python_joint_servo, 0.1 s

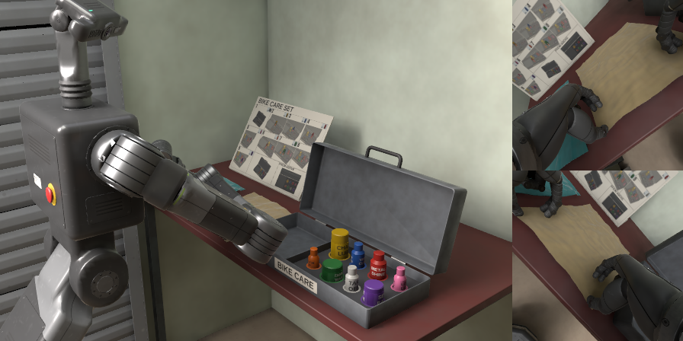R joints 52 14 -79 104 18 -83 67, 418 55 15, 0 0 -100, 96 26 0, 37, tips 15 21 124, 24 73 125, 6 72 125, -10 40 66, -22 39 59. L joints 11 43 -19 117 30 -71 25, 433 265 15, 0 0 -100, -99 15 0, 36, tips 15 -21 124, 23 -72 125, 6 -72 125, -10 -40 66, -22 -39 60. Torso joints 304. Base. Camera -392 -1177 736, 56 76 -34, 80 -60 -2
right.servo_j([0.910, 0.249, -1.381, 1.813, 0.321, -1.457, 1.174])
right.gripper.move(0.037)
right.move_thumb(0.015, 0.021, 0.124)
right.move_index(0.024, 0.073, 0.125)
right.move_middle(0.006, 0.072, 0.125)
right.move_ring(-0.010, 0.040, 0.066)
right.move_little(-0.022, 0.039, 0.059)
left.servo_j([0.186, 0.751, -0.331, 2.040, 0.529, -1.241, 0.428])
left.gripper.move(0.036)
left.move_thumb(0.015, -0.021, 0.124)
left.move_index(0.023, -0.072, 0.125)
left.move_middle(0.006, -0.072, 0.125)
left.move_ring(-0.010, -0.040, 0.066)
left.move_little(-0.022, -0.039, 0.060)
torso.move(0.304)
base.move(0.000, 0.000, 0.000)

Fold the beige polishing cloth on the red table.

right.servo_j([0.907, 0.249, -1.384, 1.810, 0.319, -1.454, 1.175])
right.gripper.move(0.028)
right.move_thumb(0.015, 0.026, 0.124)
right.move_index(0.024, 0.069, 0.125)
right.move_middle(0.006, 0.068, 0.125)
right.move_ring(-0.010, 0.041, 0.066)
right.move_little(-0.021, 0.039, 0.059)
left.servo_j([0.182, 0.749, -0.333, 2.035, 0.528, -1.236, 0.427])
left.gripper.move(0.027)
left.move_thumb(0.015, -0.027, 0.125)
left.move_index(0.023, -0.069, 0.125)
left.move_middle(0.006, -0.068, 0.125)
left.move_ring(-0.010, -0.040, 0.067)
left.move_little(-0.021, -0.039, 0.060)
